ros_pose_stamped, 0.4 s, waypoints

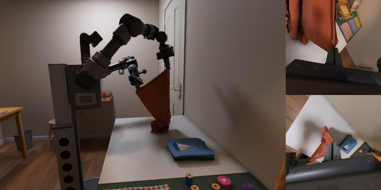R 590 -124 448, 19 -7 -98, 69 -70 18, 3. L 387 -81 306, 0 -78 -62, -76 -40 51, 3. Base. Camera 148 -1148 468, 24 95 -18, 97 -25 -2
right_pose: {position: {x: 0.5901, y: -0.1245, z: 0.4477}, orientation: {x: 0.919, y: 0.380, z: 0.076, w: 0.069}}
right_gripper: {position: 0.0034}
left_pose: {position: {x: 0.3873, y: -0.0809, z: 0.3063}, orientation: {x: 0.817, y: -0.376, z: 0.184, w: 0.395}}
left_gripper: {position: 0.0026}
base: {forward: 0.0000, left: 0.0000, turn_left: 0.000}

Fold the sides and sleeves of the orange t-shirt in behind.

right_pose: {position: {x: 0.5906, y: -0.1363, z: 0.4508}, orientation: {x: 0.964, y: 0.246, z: 0.082, w: 0.066}}
right_gripper: {position: 0.0030}
left_pose: {position: {x: 0.3635, y: -0.0905, z: 0.3430}, orientation: {x: 0.871, y: -0.302, z: 0.125, w: 0.367}}
left_gripper: {position: 0.0000}
